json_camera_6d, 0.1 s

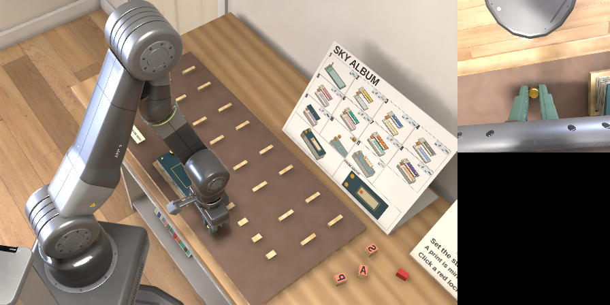R -46 179 1332, -1 60 80, -52 -68 51, 15. Base. Camera 1208, 0 -60 -80
{"arm": {"position": [-0.046, 0.179, 1.332], "rotation": [-0.852, 0.416, -0.317, -0.523, -0.684, 0.509], "gripper": 0.015}, "base": [0.000, 0.000, 0.000]}

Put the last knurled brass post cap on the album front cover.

{"arm": {"position": [-0.049, 0.165, 1.319], "rotation": [-0.793, 0.488, -0.364, -0.609, -0.633, 0.477], "gripper": 0.009}, "base": [0.000, 0.000, 0.000]}
